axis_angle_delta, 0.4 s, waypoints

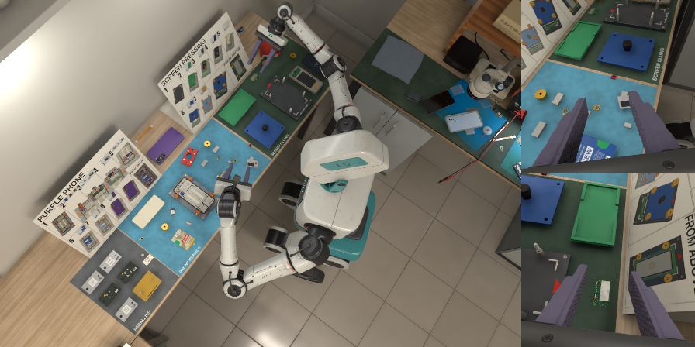R 492 -462 869, 20 62 -76, 95 -30 0, 56. L 399 20 919, 9 -77 -63, -99 -14 4, 56. Base. Camera 274 526 2499, 3 -31 -95, -94 -32 8

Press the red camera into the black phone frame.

right position: 0.0 0.0 0.0; rotation: 0.98 -0.18 0.13 0.1
left position: 0.5 -15.9 -5.1; rotation: 0.49 -0.13 -0.86 22.7
base: 0.0 0.0 0.0
